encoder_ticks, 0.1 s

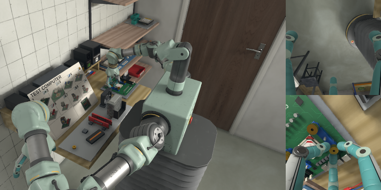R joints 89 55 -110 75 -109 82 157, 534 -442 51, 0 0 -100, 95 31 0, 17, tips 0 -16 146, 14 9 148, -14 8 147. L joints 139 81 -114 120 -123 137 -84, 329 427 307, 0 0 -100, 30 -95 0, 142, tips 0 82 147, 71 -41 147, -71 -41 147. Torso joints 374. Base. Camera -89 765 1011, 24 -76 -60, -92 -38 12
3055,2673,802,2898,810,2986,3837,17,0,-16,146,14,9,148,-14,8,147,3624,2970,752,3408,645,3607,1087,142,0,82,147,71,-41,147,-71,-41,147,374,0,0,2048

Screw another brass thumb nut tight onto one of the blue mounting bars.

3072,2670,778,2898,826,2979,3455,20,0,-17,146,16,9,147,-16,9,147,3624,2970,752,3408,645,3606,1087,142,0,82,147,71,-41,147,-71,-41,147,374,0,0,2048
